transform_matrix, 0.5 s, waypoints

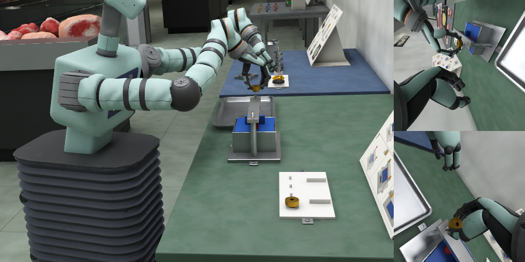R 549 99 170, 0 0 -100, 91 42 0, 25, tips 13 20 104, 20 56 105, 5 59 105. L 573 257 199, 58 20 -79, -34 94 0, 22, tips 13 -22 105, 20 -56 105, 6 -57 106. Base. Camera 891 -1467 558, -31 90 -31, 95 31 -6
right matrix: -0.417 0.909 -0.002 0.549 0.909 0.417 -0.002 0.099 -0.001 -0.003 -1.000 0.170; gripper: 0.025; thumb: 0.013 0.020 0.104; index: 0.020 0.056 0.105; middle: 0.005 0.059 0.105
left matrix: -0.742 -0.336 0.581 0.573 -0.267 0.942 0.203 0.257 -0.615 -0.004 -0.788 0.199; gripper: 0.022; thumb: 0.013 -0.022 0.105; index: 0.020 -0.056 0.105; middle: 0.006 -0.057 0.106
base: 0.000 0.000 0.000

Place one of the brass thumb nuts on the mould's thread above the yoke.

right matrix: -0.417 0.909 -0.009 0.547 0.909 0.416 -0.009 0.100 -0.004 -0.012 -1.000 0.158; gripper: 0.009; thumb: 0.013 0.032 0.102; index: 0.020 0.051 0.104; middle: 0.006 0.053 0.103
left matrix: -0.742 -0.336 0.581 0.572 -0.267 0.942 0.204 0.257 -0.615 -0.004 -0.788 0.199
